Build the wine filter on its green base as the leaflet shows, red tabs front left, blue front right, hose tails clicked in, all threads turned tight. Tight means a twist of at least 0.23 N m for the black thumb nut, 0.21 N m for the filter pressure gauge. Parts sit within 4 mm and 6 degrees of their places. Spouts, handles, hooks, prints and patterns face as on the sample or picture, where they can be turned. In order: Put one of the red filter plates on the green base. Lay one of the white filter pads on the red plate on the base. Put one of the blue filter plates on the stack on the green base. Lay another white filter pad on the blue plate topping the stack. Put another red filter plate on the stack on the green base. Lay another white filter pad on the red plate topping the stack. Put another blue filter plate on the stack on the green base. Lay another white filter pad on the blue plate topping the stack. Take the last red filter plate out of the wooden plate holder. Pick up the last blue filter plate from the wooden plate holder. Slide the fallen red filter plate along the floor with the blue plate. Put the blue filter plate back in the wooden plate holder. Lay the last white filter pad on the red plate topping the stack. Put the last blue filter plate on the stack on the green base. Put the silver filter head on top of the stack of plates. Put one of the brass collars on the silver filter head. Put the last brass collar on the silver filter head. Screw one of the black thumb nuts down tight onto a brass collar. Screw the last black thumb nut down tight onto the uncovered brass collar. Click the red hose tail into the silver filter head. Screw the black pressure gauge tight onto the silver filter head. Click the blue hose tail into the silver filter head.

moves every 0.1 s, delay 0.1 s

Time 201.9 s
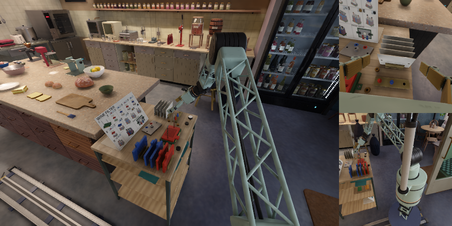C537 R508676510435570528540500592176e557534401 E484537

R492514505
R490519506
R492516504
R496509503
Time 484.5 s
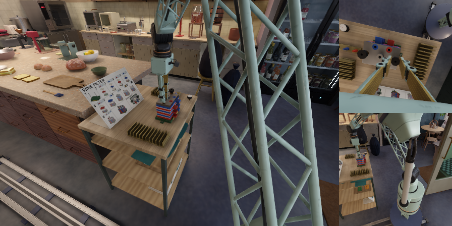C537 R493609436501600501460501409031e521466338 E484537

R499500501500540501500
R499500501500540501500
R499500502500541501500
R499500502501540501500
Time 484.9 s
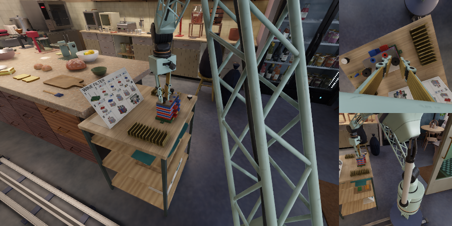C537 R492609436501600500415501448031e521466338 E484537

R499500502501540501500
R500500502501540501500
R500500502501541501500
R500500502501541501500
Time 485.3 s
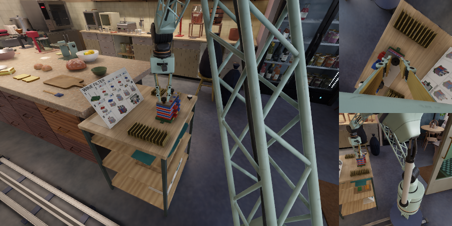C537 R492609436501600500400501507031e521466338 E484537

R500500502501540501500
R500500502501540501500
R500500502501540501500
R500500502501541501500
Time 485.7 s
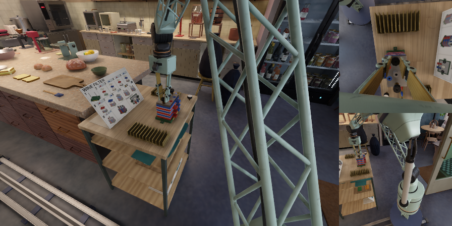C537 R492609436500600500422501563031e521466338 E484537

R500500502501541501500
R501500501501541501500
R501500501501540501500
R501500501501540500500
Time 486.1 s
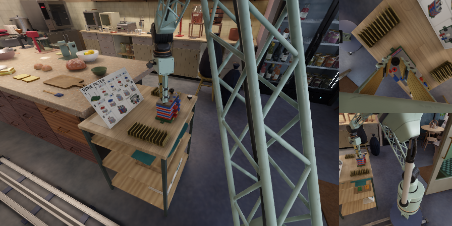C537 R492609436500600500473500596031e521466339 E484537

R501500501501540500500
R501500501501541500500
R501500501501540500500
R501500501501540500500
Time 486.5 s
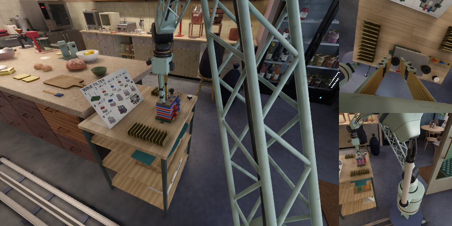C537 R492610437500600500534500594031e521466339 E484537

R501500501501540500500
R501500500501540500511
R501500500501533500500
R500500500501524500500
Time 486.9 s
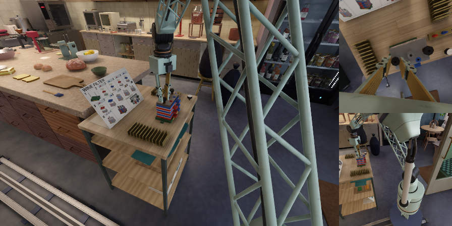C537 R492610437500600500581500559031e522466339 E484537

R500500500501506500500
R500500500501487500500
R501500500501472500500
R501499500501463499500
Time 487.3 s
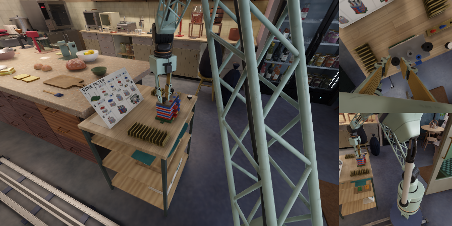C537 R492610437499600500580500559043e522466338 E484537

R500500500501460499500
R499500500500459500500
R500500500500459500500
R500500500500460500500
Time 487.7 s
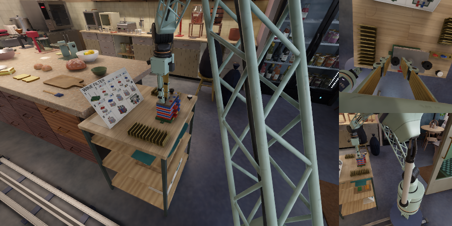C537 R492610437500600501532499595042e522466338 E484537

R500500500500460499500
R500500500500460499500
R500500500500460500500
R500500500500460500500
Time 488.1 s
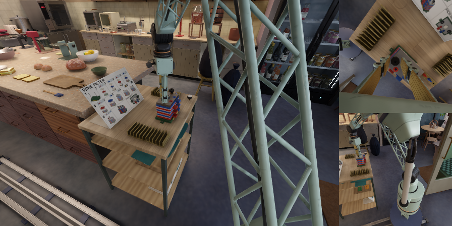C537 R492610437500600501472499596042e521466338 E484537

R500500500500460500500
R500500500500459500500
R501500500500459500500
R500500500500460500500
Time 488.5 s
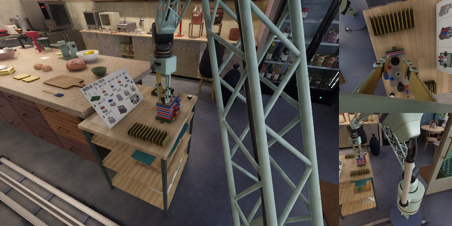C537 R492610437500600501421499562042e522466338 E484537

R500500500500460499500
R500500500500460499500
R499500500500460500500
R500500500500460500500
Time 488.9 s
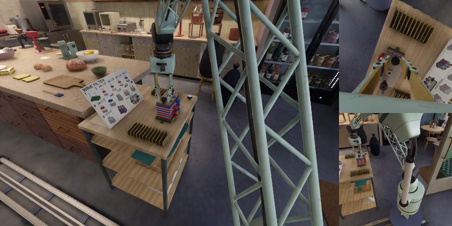C537 R492610437500600500400500506042e522466338 E484537

R500500500500460500500
R500500500500460500500
R500500501501460500500
R500500500501459500500
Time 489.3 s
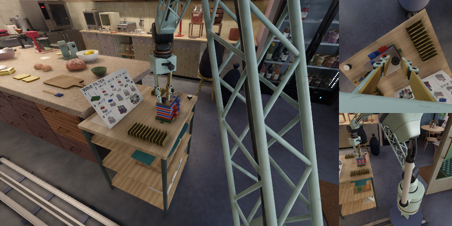C537 R492610437500600500415500447042e522466338 E484537

R500500500500459499500
R500500500500460499500
R500500500500460500500
R501500500500460500500
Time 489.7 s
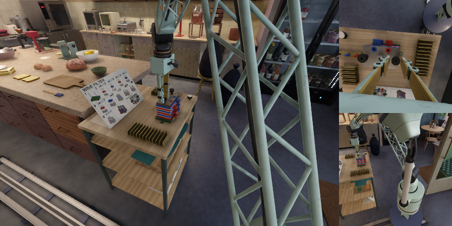C537 R492610437500600501461501408042e521466338 E484537

R500500500500460500500
R499500500500460500500
R500500500500460500500
R500500500500460500500
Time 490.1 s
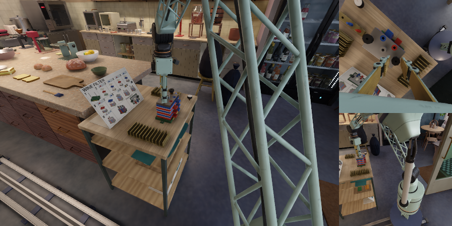C537 R492609437500600500522501402042e522466338 E484537

R500500500501459499500
R500500500501460499500
R500500500500460500500
R501500500500460500500
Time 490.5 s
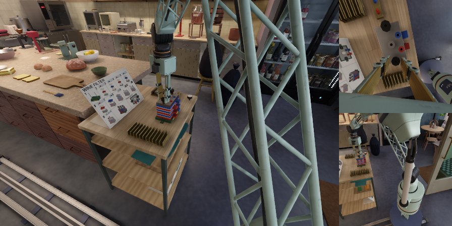C537 R492610437500600501574501433042e521466338 E484537

R500500500500460500500
R500500500500462500483
R500500500500469500500
R500500500500479500500
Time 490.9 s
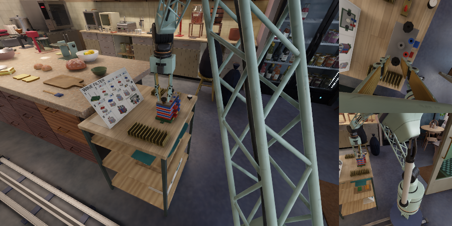C537 R492610437500600501599501485040e522466338 E484537

R500500500500490500500
R500500500500497500500
hold
R500500500500500500492
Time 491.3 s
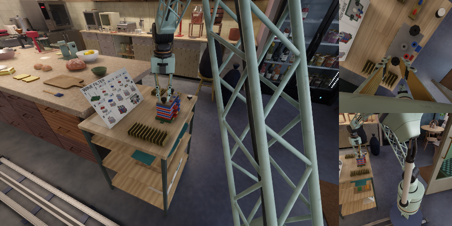C537 R492610437499600501600501499032e522466338 E484537

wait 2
R500500500500510500500
R500500500500520500500
R500500500500529500500
R500500500500536500500
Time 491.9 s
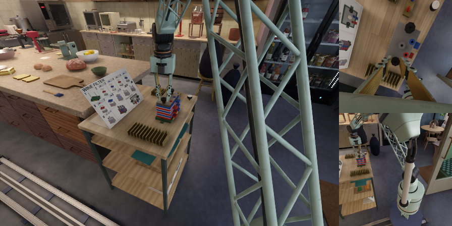C537 R492610437500600501598501479032e522466338 E484537

R500500500500539500500
R499500500500539500500
R499500500500540500500
R499500500500540501500
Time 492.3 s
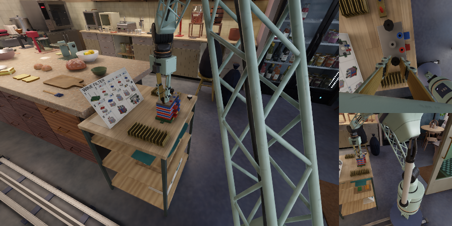C537 R492610437500600501570501428032e521466338 E484537

R499500501500539501500
R499500501500539501500
R499500501500540501500
R499500501500539501500
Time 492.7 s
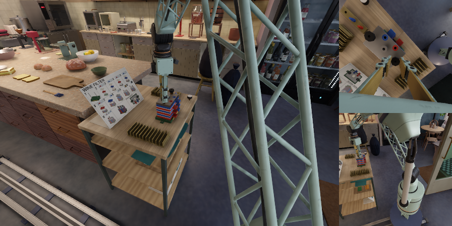C537 R493610437500600501517501401032e521466338 E484537

R499500501500539501500
R499500501500539501500
R499500501500540501500
R499500501500540501500
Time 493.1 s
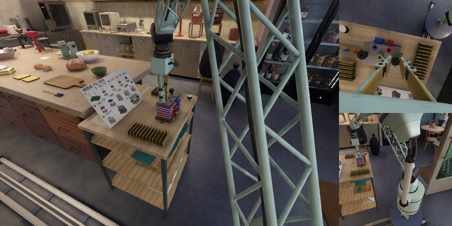C537 R493610436501600500458501409032e521466338 E484537

R499500501500539501500
R499500501501539501500
R499500502501539501500
R499500502501540501500
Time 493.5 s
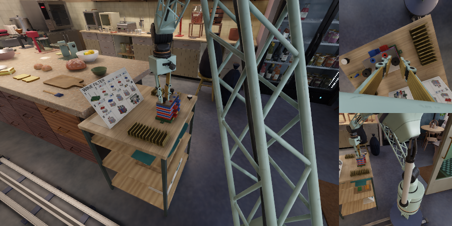C537 R492610436501600500414501449032e521466338 E484537

R500500502501540501500
R500500502501539501500
R500500502501539501500
R500500502501540501500
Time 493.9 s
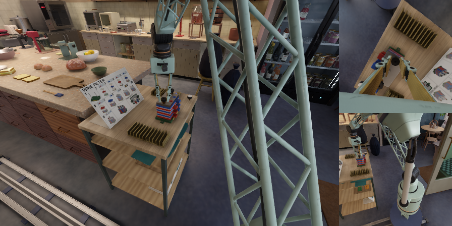C537 R492610436501600500400501505032e521466339 E484537

R500500502501540501500
R500500502501540501500
R500500502501540501500
R500500502501540501500
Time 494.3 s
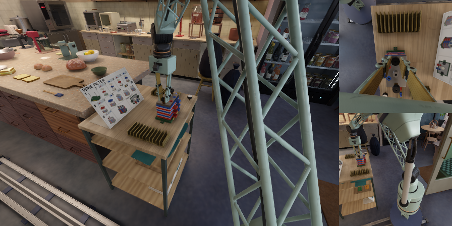C537 R492610436500600500420501560032e521466339 E484537

R500500502501534501500
R501500501501525501500
R501500501501515501500
hold
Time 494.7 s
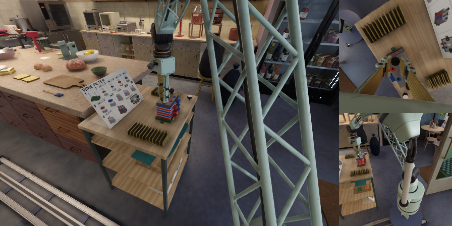C537 R492610436500600499452501588032e521466339 E484537

hold
R501500501502502500511
hold
hold
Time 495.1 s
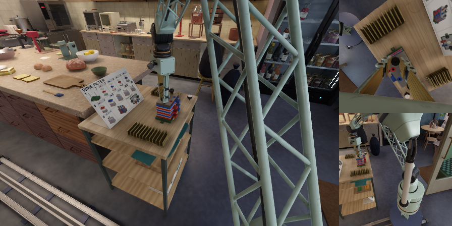C537 R492610436500600500454500589032e521466339 E484537

hold
hold
hold
R500490500
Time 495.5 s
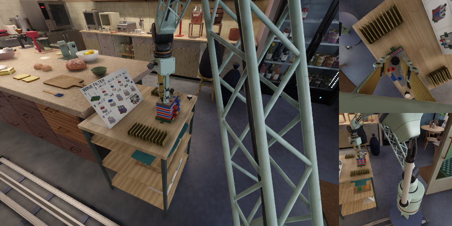C537 R492610437500600501455499589043e522466338 E484537

R500479501
R501465504
R503461510499500500488
R507471525498501500500
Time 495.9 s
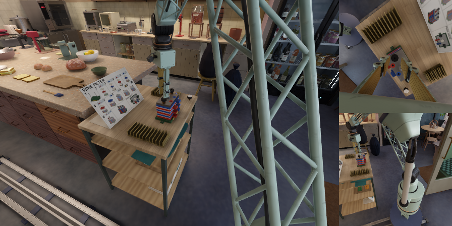C537 R493599438500600501455499589043e523464335 E484537

R511487540
R513504548498500500500
R514510549
R514514550500500499500
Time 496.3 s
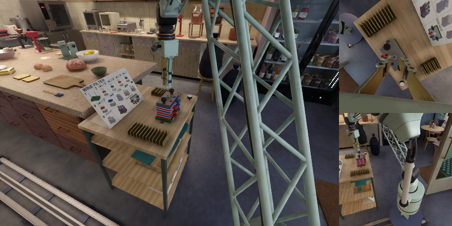C537 R498594455500600498456501590031e524470345 E484537

R514515549
R514514549
R514515550
R514518549503500500500
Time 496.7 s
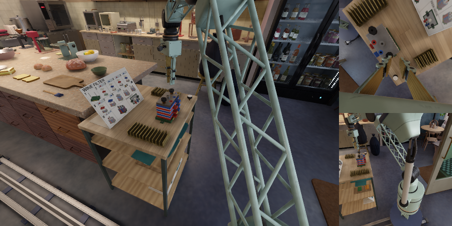C537 R504599475500600497456503590031e525484363 E484537

R513524545503499501500
R510534535
R507544525503500500500
R503549513
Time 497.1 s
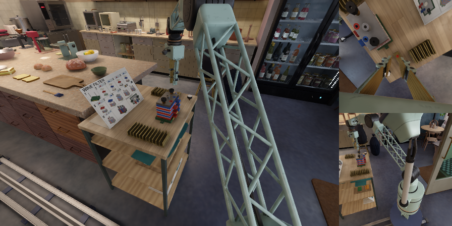C537 R509611492499600498455502589031e527500379 E484537

R501547504
R500538500
R499527499
R499513499
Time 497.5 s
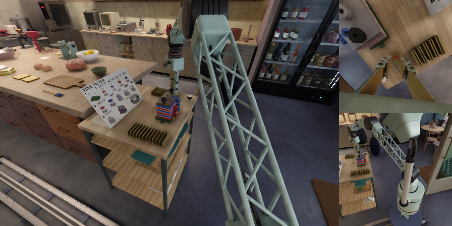C537 R509629494500600499456501590031e527507384 E484537

R500504500
hold
hold
R500509500
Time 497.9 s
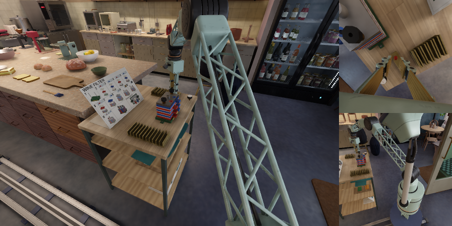C537 R509631494500600500455500590031e527507384 E484537

R499518501
R499523501
R500518500
R500510500
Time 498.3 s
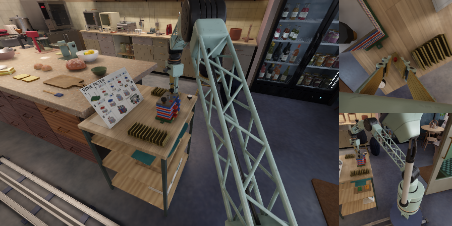C537 R509638495500600500455500590031e526510386 E484537

R500504500
R500500500
R500500500501499500476
hold
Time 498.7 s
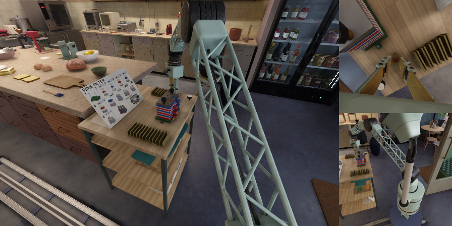C537 R509639495500600500455500589031e526511386 E484537

R500499500500500500500
hold
hold
hold
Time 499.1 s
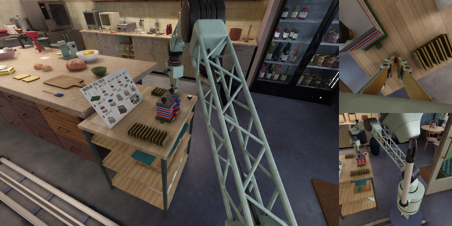C537 R509639495500600500455500589010e526510386 E484537

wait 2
R500494500
R500486500
R500477500
R500471500
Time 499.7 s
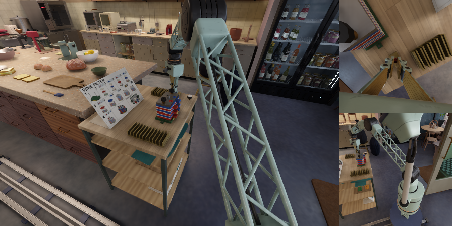C537 R509635495500600500455499589009e526509385 E484537

R500464500
R500458499
R500452497
R499448494
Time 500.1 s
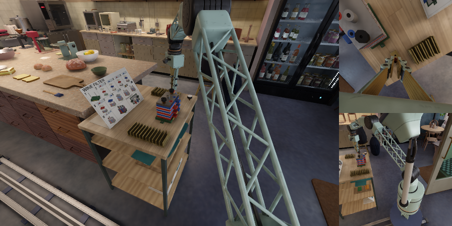C537 R509619494500600501455499589009e527504382 E484537

R498450484499501500500
R497458473498502499500
R497469460498502499500
R496481452498502500500
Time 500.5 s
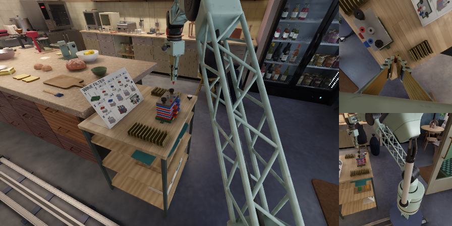C537 R508599486500600501457500590009e527494373 E484537

R495493447498503500500
R495499446498503500500
R494503445498502500500
R495503446499502500500
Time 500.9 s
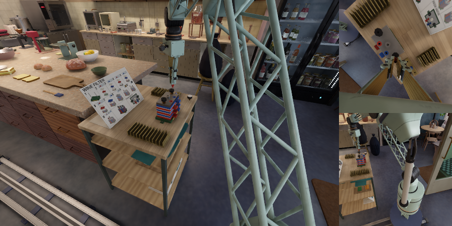C537 R506596463500600500460500592009e527477355 E484537

R495508449499502500500
R496512454499502500500
R497518470
R499520487
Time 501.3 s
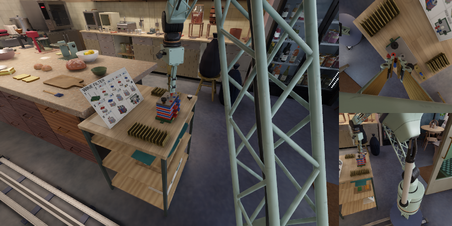C537 R504600442500600502463498593009e528465338 E484537

R500515498
R500505500
hold
hold
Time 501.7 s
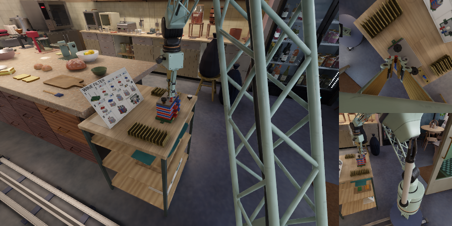C537 R504605441500600501463499593009e527465338 E484537

hold
R500500500
R500503500500500500495
R499507501500501500500
R499510502
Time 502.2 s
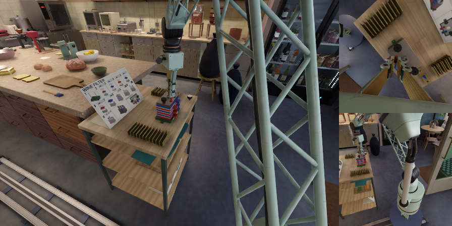C537 R504605441500600500463500593009e527465339 E484537

R499510501
R500509500
R500509499
R500509500
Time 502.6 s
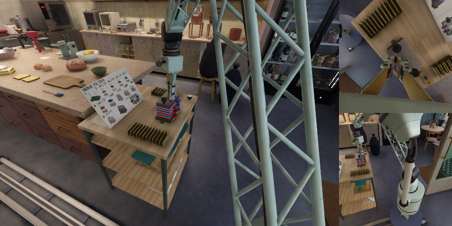C537 R503609441500600500463500593009e526467341 E484537

R500510500
R500511500
hold
hold
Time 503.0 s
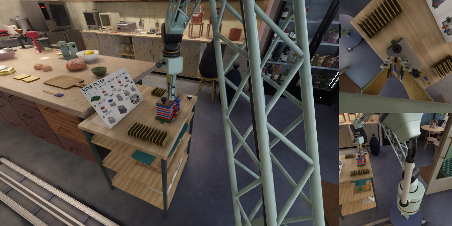C537 R503610441500600501463499593009e526467341 E484537

R500508500
R500505500
R501502500
R501499500
hold
R500498500
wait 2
